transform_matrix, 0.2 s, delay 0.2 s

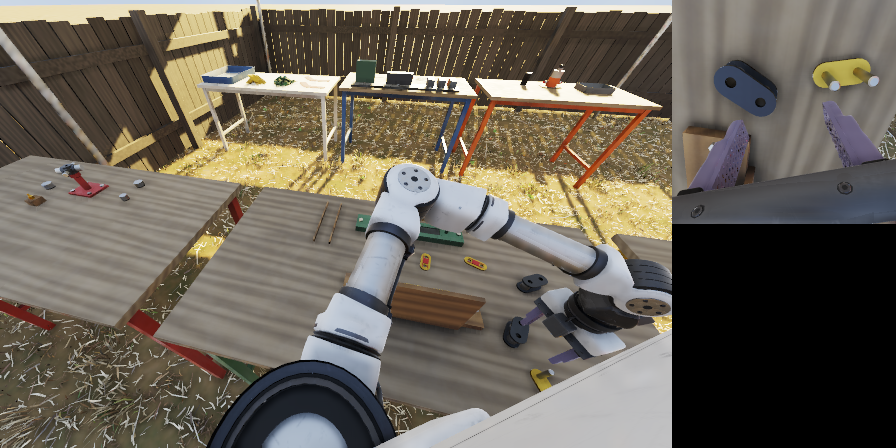R 270 -505 95, 0 -1 -100, -99 12 0, 68. Base. Camera 247 -25 618, 67 -22 -71, -31 -95 0
matrix: -0.123 -0.992 -0.001 0.270 -0.992 0.123 -0.007 -0.505 0.007 0.000 -1.000 0.095; gripper: 0.068
base: 0.000 0.000 0.000

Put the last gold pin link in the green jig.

matrix: -0.200 -0.980 -0.010 0.191 -0.980 0.200 -0.004 -0.513 0.006 0.009 -1.000 0.084
